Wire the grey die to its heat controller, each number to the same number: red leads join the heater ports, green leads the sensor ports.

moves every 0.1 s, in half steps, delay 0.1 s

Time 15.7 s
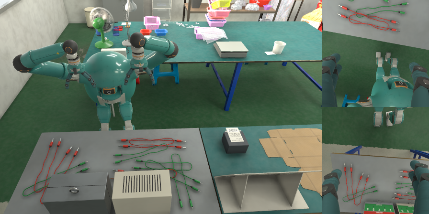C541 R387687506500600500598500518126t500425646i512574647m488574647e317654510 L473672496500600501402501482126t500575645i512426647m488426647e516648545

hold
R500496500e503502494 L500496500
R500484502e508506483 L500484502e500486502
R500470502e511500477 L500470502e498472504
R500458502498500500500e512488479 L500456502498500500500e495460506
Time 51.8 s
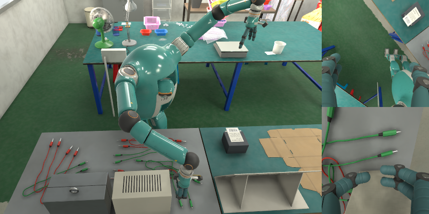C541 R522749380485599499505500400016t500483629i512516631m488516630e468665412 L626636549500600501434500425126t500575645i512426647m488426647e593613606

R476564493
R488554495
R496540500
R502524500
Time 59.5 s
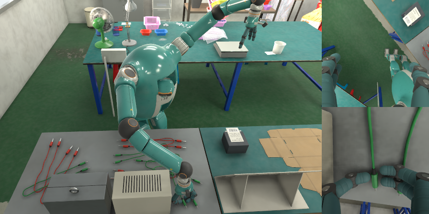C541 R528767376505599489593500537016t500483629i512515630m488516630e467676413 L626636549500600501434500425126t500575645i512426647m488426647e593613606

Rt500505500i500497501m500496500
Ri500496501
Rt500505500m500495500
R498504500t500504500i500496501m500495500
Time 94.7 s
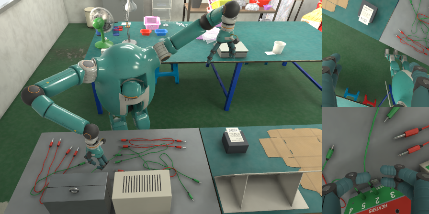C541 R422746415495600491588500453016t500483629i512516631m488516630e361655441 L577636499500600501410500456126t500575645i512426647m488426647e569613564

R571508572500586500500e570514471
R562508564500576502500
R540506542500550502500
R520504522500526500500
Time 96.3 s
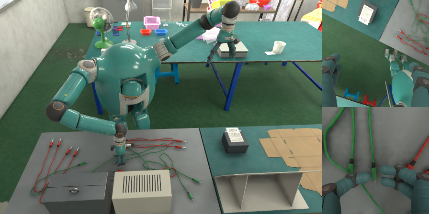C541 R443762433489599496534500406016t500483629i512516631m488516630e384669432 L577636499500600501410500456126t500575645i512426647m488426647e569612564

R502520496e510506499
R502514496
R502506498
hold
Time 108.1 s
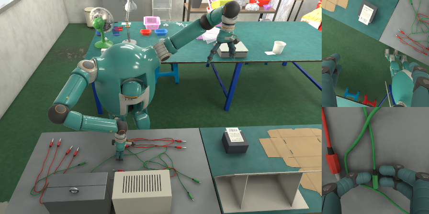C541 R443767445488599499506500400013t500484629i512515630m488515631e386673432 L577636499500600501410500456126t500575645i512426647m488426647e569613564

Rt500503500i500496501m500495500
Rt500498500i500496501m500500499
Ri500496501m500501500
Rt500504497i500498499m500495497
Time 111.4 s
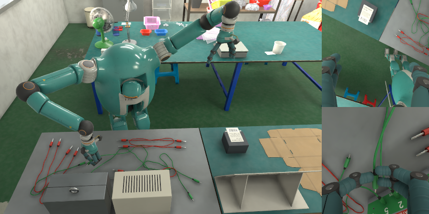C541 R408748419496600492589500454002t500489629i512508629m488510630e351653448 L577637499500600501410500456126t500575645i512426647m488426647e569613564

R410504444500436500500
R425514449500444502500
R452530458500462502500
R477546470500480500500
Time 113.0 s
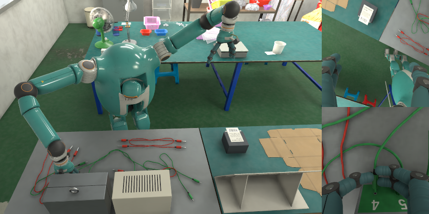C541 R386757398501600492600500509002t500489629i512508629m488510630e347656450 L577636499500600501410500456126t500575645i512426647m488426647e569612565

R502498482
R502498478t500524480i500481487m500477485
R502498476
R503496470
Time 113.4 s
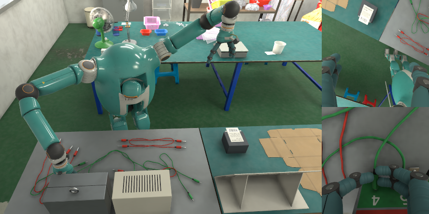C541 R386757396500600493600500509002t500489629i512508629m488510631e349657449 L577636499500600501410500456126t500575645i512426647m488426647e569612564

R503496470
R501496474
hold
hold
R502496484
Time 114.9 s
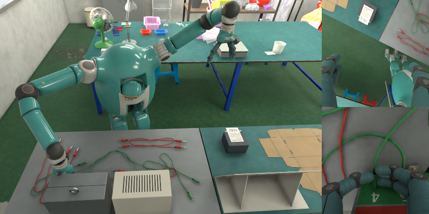C541 R386757395501600492600500509002t500489629i512508630m488510631e349657449 L577636499500600501410500456126t500575645i512426647m488426647e569612564

R500474502t500492500i500510501m500508499
R501458508t500492501i500510501m500508500
R498448524t500496501i500505501m500504501
R504448538500506500500i500501500
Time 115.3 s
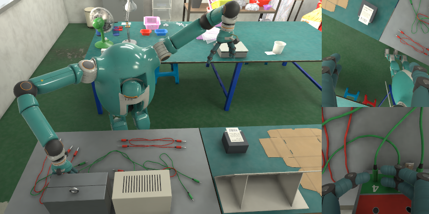C541 R386750396501600492600500509019t500481629i512517630m488517630e347655451 L577636499500600501410500456126t500575645i512426647m488426647e569612565

R526468538500524500500
R553488529500546500500
R579502525502566500500e535500468
R593506527502578500500
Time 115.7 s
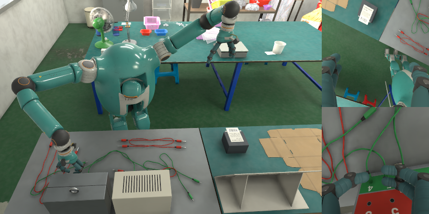C541 R391744403499600492600500491020t500481630i512518631m488518631e345651453 L577636499500600501410500456126t500575645i512426647m488426647e569612565

R599506529500584500500
R601506530500590500500
R603506530500592500500
R608508534500596500500e584514454
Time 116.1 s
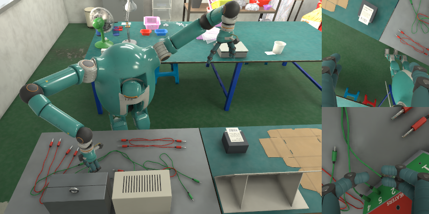C541 R415746410494600494570500429019t500481630i512518631m488518631e357653443 L577636499500600501410501456126t500575645i512426647m488426647e569612564

R610508532500598500500e590514459
R605506530500594500500e589516467
R593502527500582498500
R560506520500554500500
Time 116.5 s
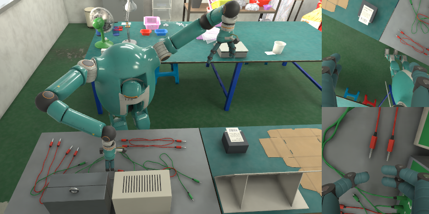C541 R439747416491600499508500400019t500481630i512518631m488518631e377657434 L577636499500600501410500456126t500575645i512426647m488426647e569612565

R529504509500528500500
R510500503
hold
hold
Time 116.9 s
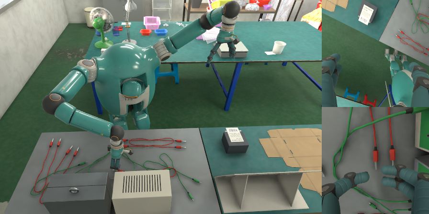C541 R445748418491600501488500401019t500481630i512518631m488518631e384659432 L577636499500600501410501456126t500575645i512426647m488426647e569612565

R502508500500502500500
R506520499
R514540497500504500500
R520556496
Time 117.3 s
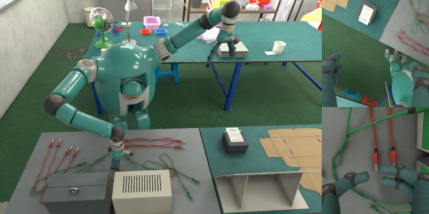C541 R446751418491600501487500401019t500481630i512518631m488518631e385660432 L577636499500600501410500456126t500575645i512426647m488426647e569612565

R518560496500504500500
R514554497500504498500
R508542501e516520498
R504532504
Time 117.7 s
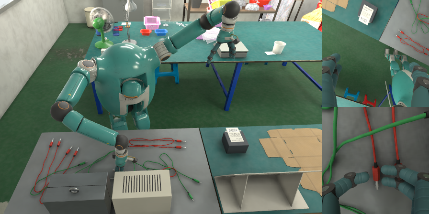C541 R449762417491600502484500401019t500481630i512518631m488518631e391668431 L578636499500600501410500456126t500575645i512426647m488426647e569612565

R502520504
R501514506
hold
R500504502m500499500
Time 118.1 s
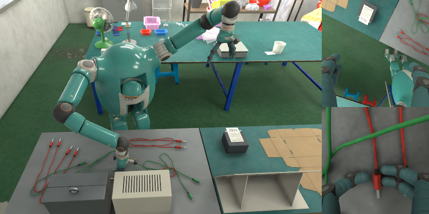C541 R450767418492600501484500401019t500481630i512517630m488518631e392670431 L577636499500600501410500456126t500575645i512426647m488426647e569612565

Ri500500501
hold
Rt500504500i500497501m500496500
R500502502500500502500t500505500i500496501m500495500
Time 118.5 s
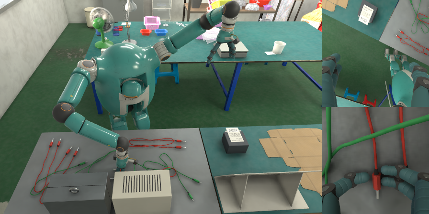C541 R450767418492600501484500401019t500481629i512517630m488517631e392670431 L577636499500600501410500456126t500575645i512426647m488426647e569612565

Ri500496501m500495500
Rt500503500i500496501m500495500
R498502502500500500500t500498500i500496501m500500499
Ri500496501
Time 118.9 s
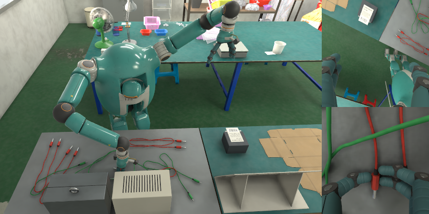C541 R450767419491600501484500401010t500485629i512513630m488513632e393670431 L577636499500600501410500456126t500575645i512426647m488426647e569612564

Ri500496501
Ri500496501
Rt500501500i500501500
Rt500511494i500494496m500492496
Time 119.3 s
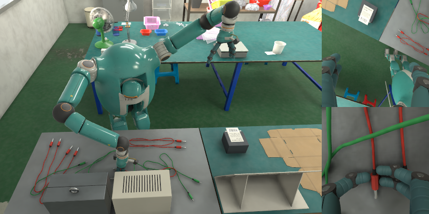C541 R449767419491600501484500401011t500483629i512509630m488514630e392670431 L577636499500600501410500456126t500575645i512426647m488426647e569612564

R500504500t500520487i500487491m500485491
Rt500525481i500481487m500479487
R500500500t500523483i500481488
R500492500
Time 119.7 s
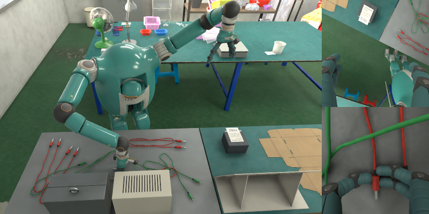C541 R449767419491600501484500401006t500488627i512509628m488512629e392670431 L577636499500600501410500456126t500575645i512426647m488426647e569612564

R500482500
R500466500t500522483i500480488m500479488
R500454502m500479487
R500460500
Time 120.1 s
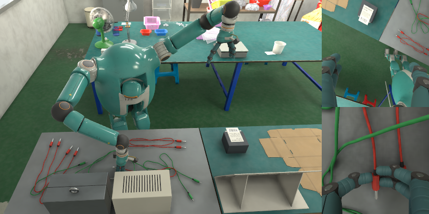C541 R449762419491600501484500401005t500488628i512509629m488512630e391668431 L577636499500600501410500456126t500575645i512426647m488426647e569612565

R500476500
R500490500t500523482i500479486m500478486
hold
hold
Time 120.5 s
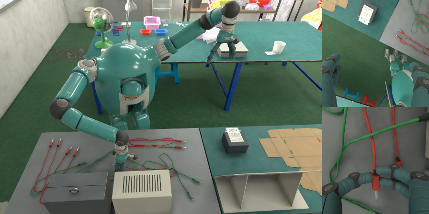C541 R449757419491600501484500401005t500488628i512508630m488512630e390665431 L577636499500600501410500456126t500575645i512426647m488426647e569612565

hold
R500480500
R500458500
R504446500500494500500
R512448501500482500500e504468500
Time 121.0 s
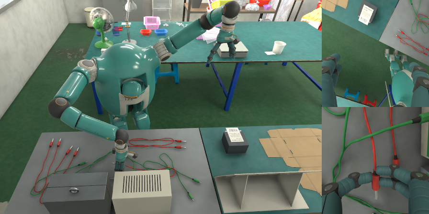C541 R450753419491600501484500401005t500488628i512508630m488512630e389663431 L577636499500600501410500456126t500575645i512426647m488426647e569612565

R532458497500456500500e524476498
R552472495500432500500e542490496
R568476493500416500500e554496497
R572478493500406500500e556498499
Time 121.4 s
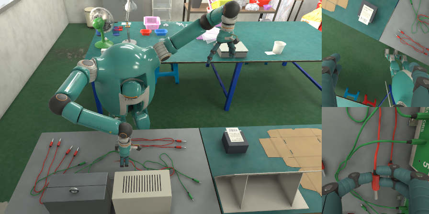C541 R456744418492600498515500401005t500488628i512508630m488512630e393658431 L577636499500600501410500456126t500575645i512426647m488426647e569613564

R576474493500402500500e556498501
R575474491500400500500e555500503
R574476493500400500500e555502505
R573476491500402500500e553500507
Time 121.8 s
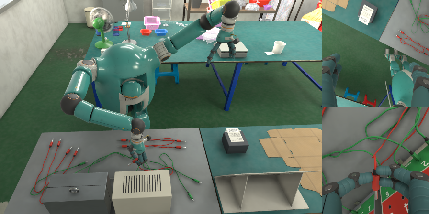C541 R471739416494600494570500429005t500488628i512508630m488512630e406658431 L577636499500600501410501456126t500575645i512426647m488426647e569613564

R567484491500412498500e549504507
R555496491502426500500e543512508
R537520486500450500500e533520507
R519542484500474500500
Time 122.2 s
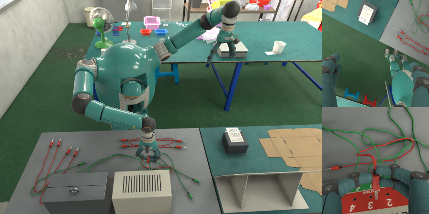C541 R486735414499600493599500490005t500488628i512508630m488512630e417659433 L577636499500600501410500456126t500575645i512426647m488426647e569613564

R505540485
R501526492
R500512496
hold
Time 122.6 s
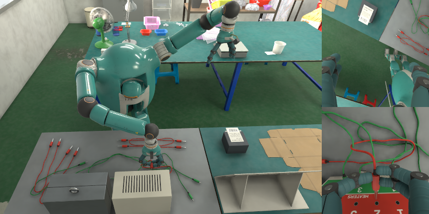C541 R489743411500600493600500507005t500488628i512508630m488512630e420664434 L577636499500600501410501456126t500575645i512426647m488426647e569612564

hold
R500500500
hold
hold
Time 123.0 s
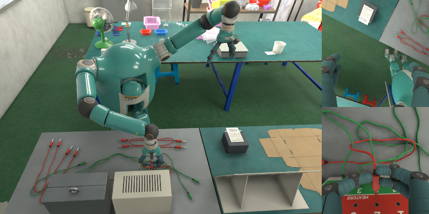C541 R489743411500600493600500507005t500488628i512508630m488512630e420664434 L577636499500600501410500456126t500575645i512426647m488426647e569612564

hold
R501500494
R501500486
R502500478502498500500
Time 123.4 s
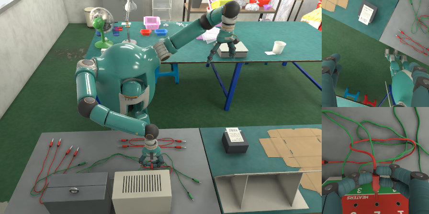C541 R489743411500600493600500507005t500488628i512508630m488512630e420664434 L577636499500600501410500456126t500575645i512426647m488426647e569612564

R502500476
R502500478
R502500480
R502500480
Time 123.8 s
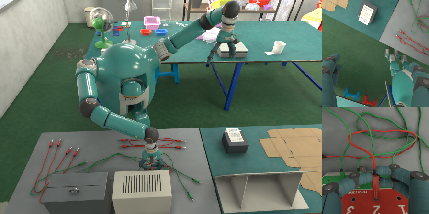C541 R490743405500600494600500508005t500488628i512508630m488512630e422666434 L577636499500600501410500456126t500575645i512426647m488426647e569612564

R500500480
R500498476
R501498468
R503500468
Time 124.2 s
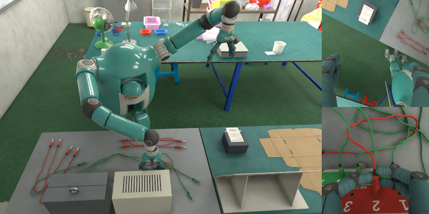C541 R490743402500600494600500508005t500488628i512508630m488512630e424667435 L577636499500600501410500456126t500575645i512426647m488426647e569612565

R500498462
R500498458
R501500466
R499496474
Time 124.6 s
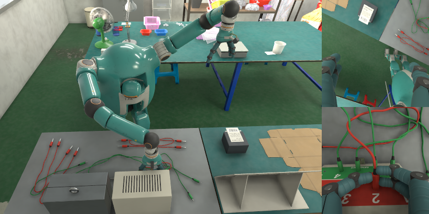C541 R490743398500600495600501508005t500488628i512508630m488512630e427668436 L577636500500600500410500456126t500575645i512426647m488426647e569612565

R500496476
R500498482
R499498490498502498500
R500498498
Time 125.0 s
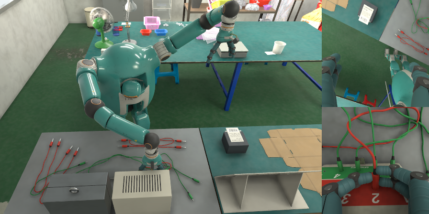C541 R490743398500600494600500508005t500488628i512508630m488512630e426668436 L577636500500600500410500456126t500575645i512426647m488426647e569612565

R498500502
R500500504
hold
hold
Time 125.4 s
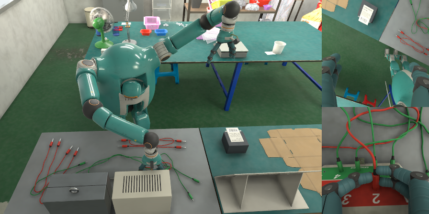C541 R490743398501600493600500508005t500488628i512508630m488512630e425668435 L577636499500600501410500456126t500575645i512426647m488426647e569612564

R500500502t500522484i500481488m500480488
R500498502t500512492i500492494m500490493
R500496500t500499500i500504500m500501499
R500494500t500494501i500509500m500505500
R500480500t500493501i500509500m500505500e500482500
R500466504t500494501m500505500e496472498
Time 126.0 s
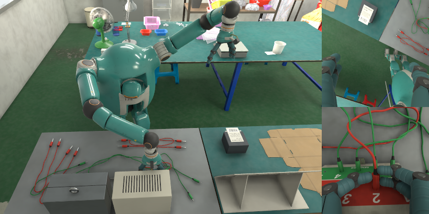C541 R490743399501600494600500508010t500485629i512512630m488514631e425668435 L577636499500600501410500456126t500575645i512426647m488426647e569613564

R500452518t500498501i500503501m500502500
R493452533
R479462528t500501500i500499500m500499500
R460486518498500500500i500499500
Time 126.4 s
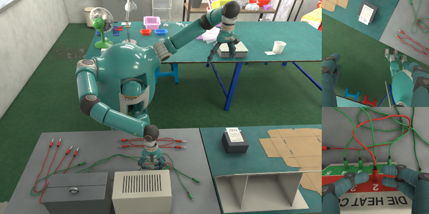C541 R490733402501600493600500508020t500481630i512518631m488518631e422661434 L578636499500600501410500456126t500575645i512426647m488426647e569612564

R428510505496502500500
R399524498496502500500
R381530495496502500500e389492493
R377532498496502500500e388492501
